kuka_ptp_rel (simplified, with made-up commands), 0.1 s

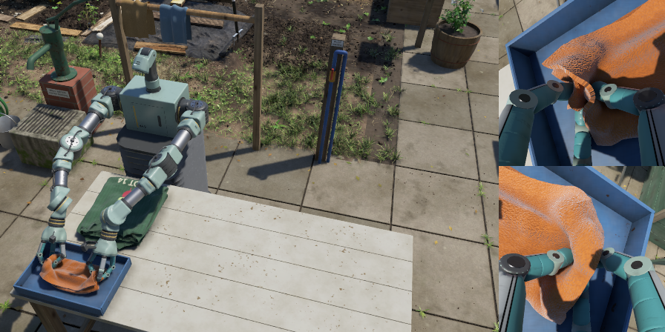R joints 91 4 -117 34 -106 43 -59, 835 -112 42, 70 3 -71, 2 -100 -2, 13, tips 0 -18 144, 10 6 143, -12 6 142. L joints 91 2 -120 33 -104 43 -57, 833 99 38, 70 -3 -71, -2 -100 3, 16, tips 0 19 144, 12 -7 144, -13 -6 144. Torso joints 248. Base. Camera 1623 906 1523, -71 -20 -68, -27 96 1

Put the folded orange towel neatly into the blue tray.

R: PTP_REL {A1 -0.08, A2 -0.03, A3 0.23, A4 -0.52, A5 0.36, A6 0.05, A7 -0.77}
R: GRIP(63.0)
R: SET_thumb({thumb_x 0.0, thumb_y -4.9, thumb_z 0.1})
R: SET_index({index_x 3.9, index_y 2.1, index_z -0.5})
R: SET_middle({middle_x -4.1, middle_y 2.8, middle_z -0.1})
L: PTP_REL {A1 -0.10, A2 0.05, A3 0.21, A4 -0.41, A5 0.30, A6 -0.01, A7 -0.66}
L: GRIP(62.6)
L: SET_thumb({thumb_x 0.0, thumb_y 4.7, thumb_z 0.4})
L: SET_index({index_x 3.8, index_y -2.9, index_z 0.0})
L: SET_middle({middle_x -3.3, middle_y -2.0, middle_z 0.6})
